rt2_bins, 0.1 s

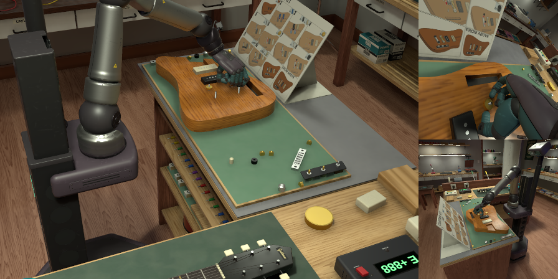R 535 111 912, -1 0 -100, 71 -71 -1, 18, tips 17 24 106, 17 69 108, 7 43 73, -10 41 62, -22 39 58. Base. Camera -184 -1321 1831, 33 74 -58, 92 -39 2

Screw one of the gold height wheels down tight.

0 128 128 136 128 128 128 209 128 128 128 128 128 128 128 128 129 128 128 129 128 128 128 128 128 128
